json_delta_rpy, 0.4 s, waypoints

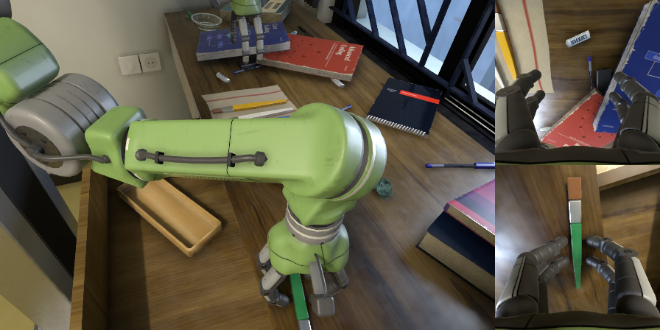R 398 -437 815, 0 0 -100, -97 24 0, 28, tips 18 -22 147, 18 22 146, -18 22 146, -18 -22 146. L 517 184 888, 0 0 -100, 4 100 0, 110, tips 18 63 147, 18 -63 147, -18 -63 147, -18 63 147. Base. Camera 265 -617 1256, 22 69 -69, 95 -30 0

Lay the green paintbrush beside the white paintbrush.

{"right": {"position": {"x": -0.2, "y": 0.4, "z": -1.7}, "rotation": {"roll": 0.1, "pitch": 0.0, "yaw": 0.0}, "grip": 0.10, "thumb": {"thumb_x": 0.0, "thumb_y": 8.7, "thumb_z": 0.0}, "index": {"index_x": 0.0, "index_y": -6.8, "index_z": 0.0}, "middle": {"middle_x": 0.0, "middle_y": -8.0, "middle_z": 0.0}, "ring": {"ring_x": 0.0, "ring_y": 8.5, "ring_z": 0.0}}, "left": {"position": {"x": 0.0, "y": -0.5, "z": 0.3}, "thumb": {"thumb_x": 0.0, "thumb_y": 0.1, "thumb_z": 0.0}, "index": {"index_x": 0.0, "index_y": -0.4, "index_z": -0.1}, "middle": {"middle_x": 0.0, "middle_y": -0.4, "middle_z": -0.1}, "ring": {"ring_x": 0.0, "ring_y": 0.4, "ring_z": -0.1}}, "base": {"forward": 0.1, "left": 0.0, "turn_left": 0.0}}
